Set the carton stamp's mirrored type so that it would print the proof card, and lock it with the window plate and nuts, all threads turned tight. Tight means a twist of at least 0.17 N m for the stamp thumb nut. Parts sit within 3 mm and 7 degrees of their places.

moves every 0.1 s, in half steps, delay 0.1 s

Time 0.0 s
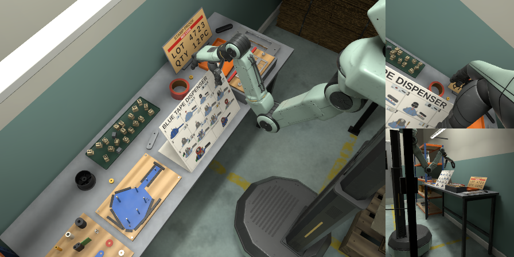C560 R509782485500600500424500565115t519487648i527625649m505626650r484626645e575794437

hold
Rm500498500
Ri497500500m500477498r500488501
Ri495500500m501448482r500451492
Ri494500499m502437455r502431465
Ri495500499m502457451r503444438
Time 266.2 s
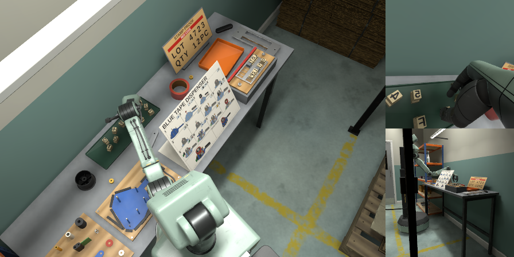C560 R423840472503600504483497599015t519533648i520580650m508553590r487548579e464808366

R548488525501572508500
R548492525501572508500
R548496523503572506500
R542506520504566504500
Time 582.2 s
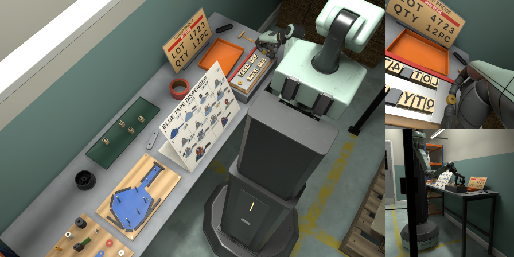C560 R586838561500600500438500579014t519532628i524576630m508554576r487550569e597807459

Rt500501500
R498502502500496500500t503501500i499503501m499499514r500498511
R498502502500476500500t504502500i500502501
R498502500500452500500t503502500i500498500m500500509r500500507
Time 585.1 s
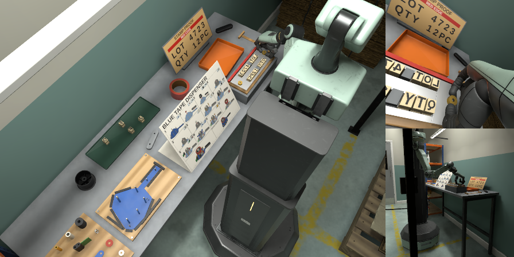C560 R586838560500600500438500578009t517536628i524574630m508554576r487551567e596807459

Rt500496500
Rt500497500i499503501
Rt500498500
Rt505502500m500499513r500497513
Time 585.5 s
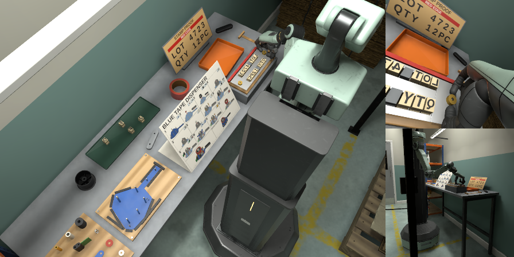C560 R586838561500600500438500579015t517531628i524577629m508554576r487551567e597807459

R500500502500496500500t506503500i500499500r500497512
R500502502500476500500t505506499i501495499m500500506r500499505
R500502502500454500500t502508498i501493498m500500496r500500496
R500500502500434500500t500500501i499504502m500500502r500500502
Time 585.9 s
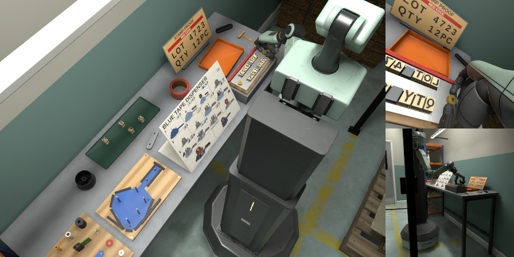C560 R586838561500600500432500574010t522534628i524575629m508552588r487548578e597806461

R500500500500424500500i499506502m500500503
R500500500500428500500t499497501i499507502
R498502500498440500500i500500501m500500502
R500502500498466500500i500496501m500500501
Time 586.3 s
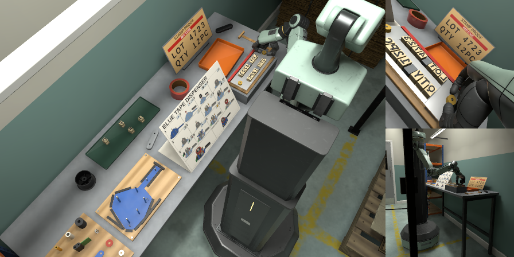C560 R586838561500600501404500529012t523535629i523578630m508552588r487548580e601797474

R500502500498488500500
Ri501496501
Ri501495500
Ri500495500
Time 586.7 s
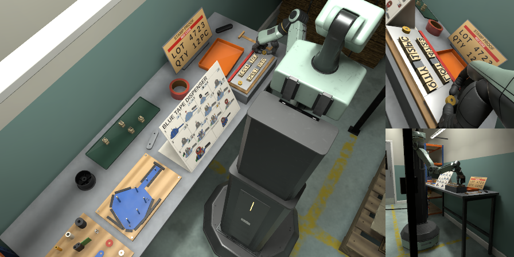C560 R586838561500600500401500513011t522534629i524575630m508552589r487548580e602793479

Rt500504499i500498499
Rt501511496i502492496m500500497r500500497
Rt502518492i503485491m500500496r500500496
Rt502519491i503483490m500500496
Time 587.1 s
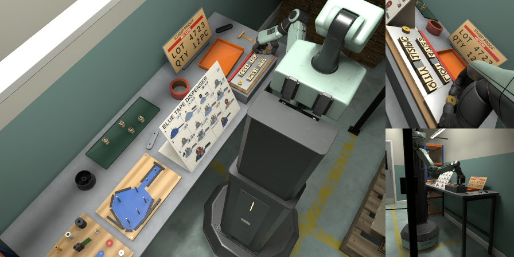C560 R585838561500600500401500513008t522535629i524571630m508552589r487548580e601793479

R502502498500506500500t502520491i504481490m500500496r500500497
R502502498500526500500i503481489m500500496r500500497
R502502500500550500500m500500496r500500497
R504502500500568500500m500500496r500501497
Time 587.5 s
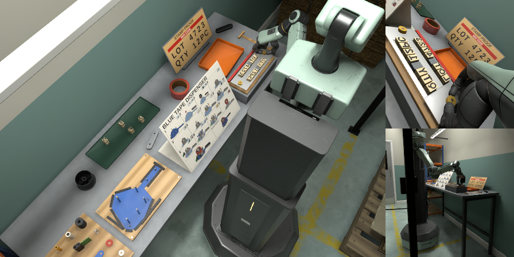C560 R586838561500600499402500518006t521537629i524572630m508552583r487548575e601795476

R504502502500578498500m500500496r500501497
R506502503500574498500
R506502501502560500500m500501497r500501497
R506502501502536500500
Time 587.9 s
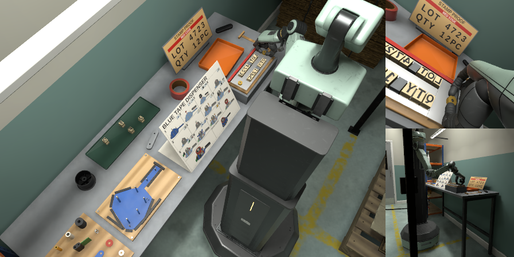C560 R585838561500600499423501564006t519537628i525571630m508553578r487549571e598804463

hold
Rt507519491i503482490r500502499
hold
Rt506515493i502486492r500501499
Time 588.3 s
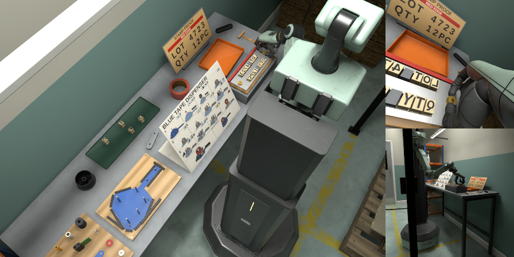C560 R586838561499600500438499578006t518538628i525571630m508554576r487551568e597806459

Rt502505498i501495498r500499500
R506502501t500499500i501500500
Rr500499501
Rt500499500i500501500
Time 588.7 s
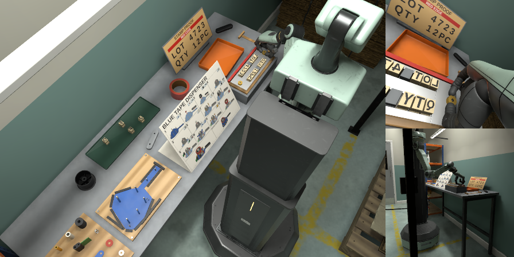C560 R586838561500600500438500578006t519537628i525572630m508554576r487551568e597806459

R502502500t500499500i499501500
Rt500496500i499503500
Rt500495500i499504500
Ri499504501
Rt500497500
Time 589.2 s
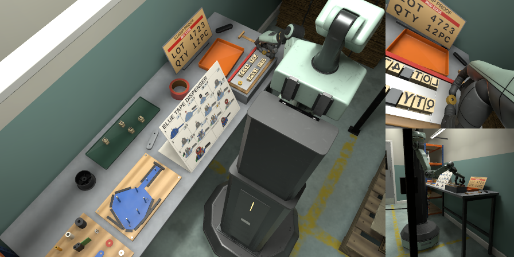C560 R586838561500600500438500579012t518533628i525575629m508554576r487551568e597807459

Ri500503501
Rt504502500i499503501m500499514r500498511
R500502500500496500500t504502500i499500500m500499513
R498502502500476500500t503505499i500496499m500500507r500499506
